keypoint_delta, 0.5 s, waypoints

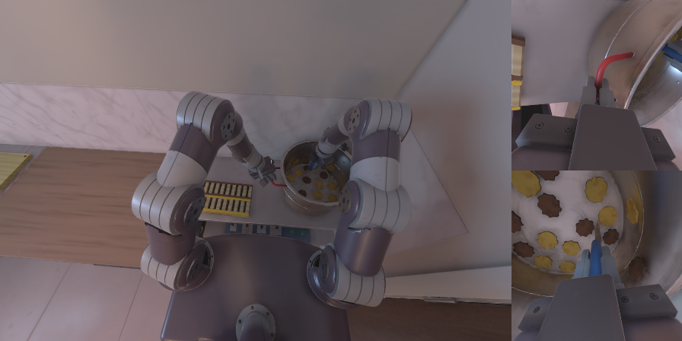R 267 686 483, -2 99 16, -37 -16 92, 18. L 70 669 404, 50 87 6, 86 -50 9, 9. Base. Camera 1616, 0 84 55, 100 0 0

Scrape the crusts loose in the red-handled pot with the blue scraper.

R495518497491497516498502481 L500500500493504499508495501 B500500500
